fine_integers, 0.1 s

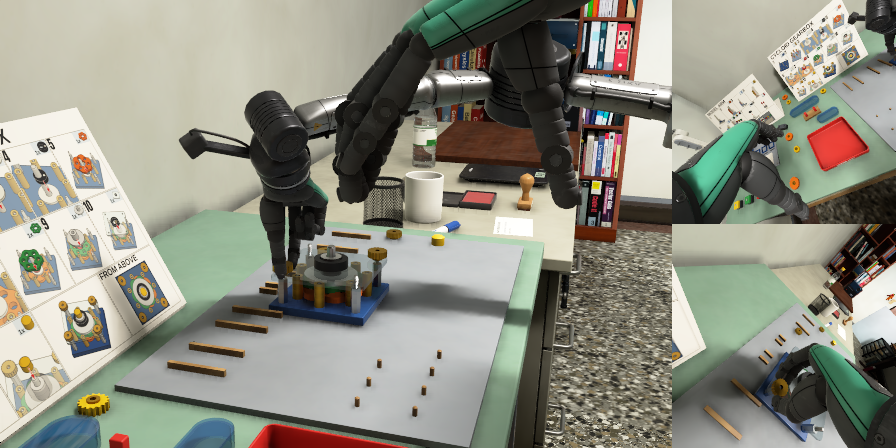R 671 -176 77, 0 1 -100, 9 -100 -1, 22, tips 14 28 124, 24 65 125, 6 64 125, -10 40 60, -21 39 54. L 423 293 307, 0 0 -100, -100 0 0, 96, tips 15 12 123, 21 -106 124, 4 -106 125, -13 -107 122, -28 -104 102. Base. Camera 400 733 408, 21 -94 -28, -98 -22 1
67108,-17601,7749,-31321,-1413,6,2196,1397,2755,12435,2436,6483,12533,585,6418,12543,-963,3992,6003,-2142,3915,5406,42346,29302,30666,-22216,22206,-3,9600,1511,1201,12308,2106,-10570,12422,400,-10624,12529,-1251,-10686,12156,-2812,-10440,10220,0,0,0

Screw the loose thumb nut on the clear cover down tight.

67160,-17704,7702,-30800,-6313,4,2547,1497,2555,12435,2436,6783,12533,585,6718,12543,-967,3998,6013,-2069,3909,5344,42300,29240,30696,-22215,22207,-7,9600,1511,1201,12308,2106,-10570,12422,400,-10624,12529,-1251,-10686,12156,-2812,-10440,10220,0,5,5
